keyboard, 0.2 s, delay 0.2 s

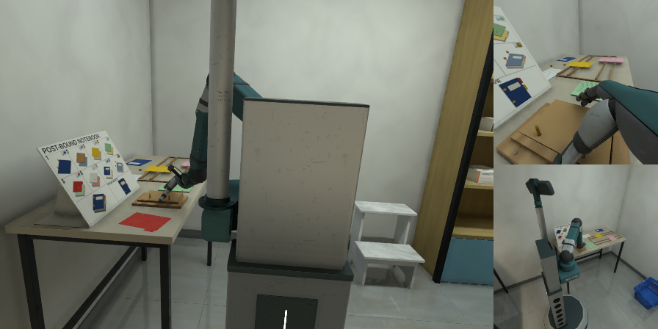R -327 441 1172, -71 71 1, -5 -7 100, 96, tips 15 -33 113, 21 106 124, 4 107 125. Base. Camera 477, 1 25 97, 100 -6 0

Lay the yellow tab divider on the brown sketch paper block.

> r3 w1 thumb 0 2 0 middle 0 -1 0
